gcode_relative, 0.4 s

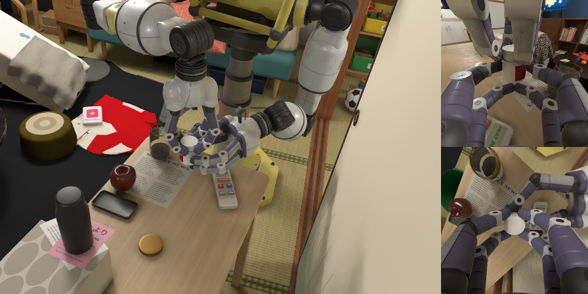R 711 125 163, 0 3 -100, -64 76 2, 15, tips 30 -21 233, 29 20 233, -29 20 234, -29 -19 234. L 699 132 96, 83 -54 -17, -55 -84 -1, 49, tips 30 36 235, 29 -38 235, -29 -10 226, -29 11 226. Camera 1573 559 986, -71 -27 -65, -43 90 9

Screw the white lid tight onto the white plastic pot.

T1 G91 G1 X0.1 Y-0.1 Z0.5 A-0.5 B0.2 C-1.4 S0.1
T1 M100 (thumb) 0.0 2.5 -0.5
T1 M100 (index) 0.0 -1.5 -1.0
T1 M100 (middle) 0.0 -2.5 -0.9
T1 M100 (ring) 0.0 3.0 -1.0
T2 G91 G1 X0.0 Y0.0 Z0.0 A0.0 B0.0 C0.0 S33.9
